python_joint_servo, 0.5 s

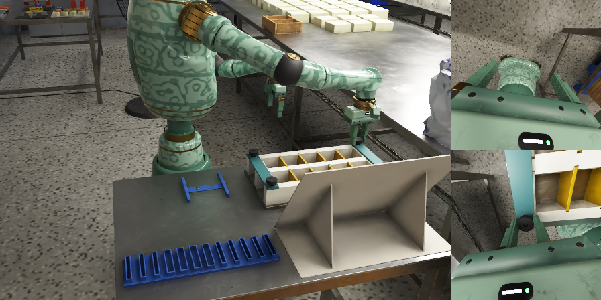R joints 69 46 -72 58 -133 94 64, 550 -426 888, 0 0 -100, -99 -13 0, 31. L joints 28 -6 -38 87 63 -138 94, 411 13 836, 0 0 -100, 0 -100 0, 110. Torso joints 378. Base. Camera -201 -1587 1545, 21 86 -47, 97 -24 1
right.servo_j([1.197, 0.804, -1.261, 1.007, -2.319, 1.642, 1.126])
right.gripper.move(0.031)
left.servo_j([0.491, -0.096, -0.668, 1.515, 1.103, -2.414, 1.633])
left.gripper.move(0.110)
torso.move(0.378)
base.move(0.000, 0.000, 0.000)

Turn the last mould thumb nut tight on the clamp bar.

right.servo_j([1.195, 0.804, -1.259, 1.006, -2.320, 1.643, 1.141])
right.gripper.move(0.044)
